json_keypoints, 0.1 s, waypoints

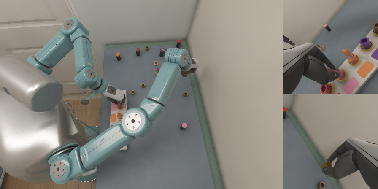R 765 -158 143, 0 0 -100, 98 -18 0, 5, tips 16 33 124, 16 61 125, 7 45 62. L 409 -78 82, 0 0 -100, -76 65 0, 1, tips 15 -35 124, 16 -57 125, 7 -44 67. Base. Camera 357 -404 799, 22 38 -90, 83 -55 -3
{"right": {"points": [764.8, -158.7, 263.0, 752.4, -155.9, 143.0, 777.0, -160.3, 143.0], "thumb": [15.5, 33.2, 124.2], "index": [16.2, 61.5, 125.3], "middle": [6.7, 44.9, 62.4]}, "left": {"points": [409.3, -77.8, 202.1, 401.5, -70.9, 82.1, 417.4, -84.4, 82.1], "thumb": [15.1, -34.7, 123.9], "index": [15.9, -57.4, 125.1], "middle": [6.6, -43.6, 67.5]}, "base": [0.0, 0.0, 0.000]}

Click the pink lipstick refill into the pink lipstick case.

{"right": {"points": [764.6, -158.6, 262.4, 754.7, -156.3, 142.5, 774.4, -159.8, 142.4], "thumb": [17.0, 49.4, 119.1], "index": [17.7, 45.7, 120.4], "middle": [6.7, 44.9, 62.3]}, "left": {"points": [408.6, -75.9, 201.1, 402.5, -70.4, 81.0, 417.7, -83.3, 81.3], "thumb": [16.2, -47.0, 120.2], "index": [17.9, -45.4, 120.5], "middle": [6.6, -43.6, 64.5]}, "base": [-0.2, -0.1, 0.000]}
